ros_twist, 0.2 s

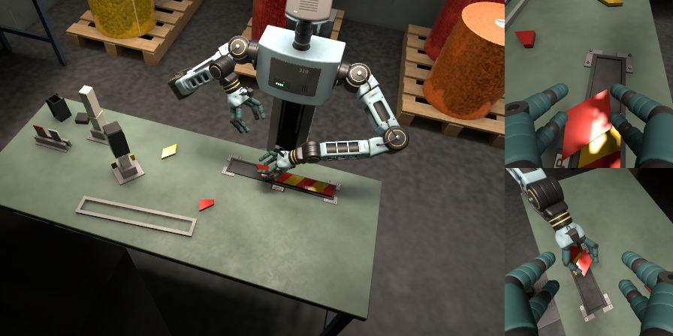R 376 -88 304, 25 60 -76, 92 -39 0, 72, tips 19 -44 131, 19 44 131, -19 44 131, -19 -44 131. L 390 -21 78, 14 -77 -62, -98 -18 0, 45, tips 19 31 131, 19 -30 131, -19 -32 131, -19 32 131. Base. Camera 1286 153 1297, -58 -14 -80, -30 95 5

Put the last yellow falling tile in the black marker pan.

right_twist: {linear: {x: 0.012, y: -0.236, z: 0.001}, angular: {x: 0.06, y: -0.04, z: -0.40}}
right_gripper: {position: 0.072}
right_thumb: {thumb_x: 0.000, thumb_y: 0.000, thumb_z: 0.000}
right_index: {index_x: 0.000, index_y: 0.000, index_z: 0.000}
right_middle: {middle_x: 0.000, middle_y: 0.000, middle_z: 0.000}
right_ring: {ring_x: 0.000, ring_y: 0.000, ring_z: 0.000}
left_twist: {linear: {x: -0.048, y: -0.125, z: -0.022}, angular: {x: -0.03, y: -0.02, z: -0.32}}
left_gripper: {position: 0.045}
left_thumb: {thumb_x: 0.000, thumb_y: 0.000, thumb_z: 0.000}
left_index: {index_x: 0.000, index_y: 0.000, index_z: 0.000}
left_middle: {middle_x: 0.000, middle_y: 0.000, middle_z: 0.000}
left_ring: {ring_x: 0.000, ring_y: 0.000, ring_z: 0.000}
cmd_vel: {linear: {x: 0.000, y: 0.000}, angular: {z: 0.00}}
